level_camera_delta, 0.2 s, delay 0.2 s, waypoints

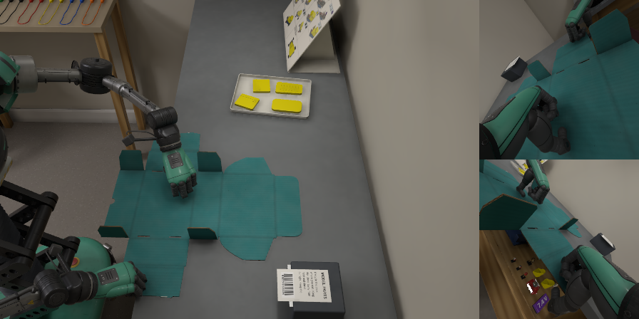R -262 988 496, 21 97 12, 85 -25 46, 9, tips 16 15 107, 20 35 72, 6 44 74, -10 40 66, -21 39 59. L -179 972 763, 3 100 -4, -38 5 92, 8, tips 16 -16 107, 20 -35 72, 6 -44 74, -10 -40 66, -22 -39 60. Base. Camera 973, -1 73 68, 100 1 0

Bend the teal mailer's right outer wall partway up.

R512463500500500500501t500500500i500500499m500500500r500500501l500500500 L500510499499500500502t501501502i500500500m500500500r500500500l500500500 B499500500
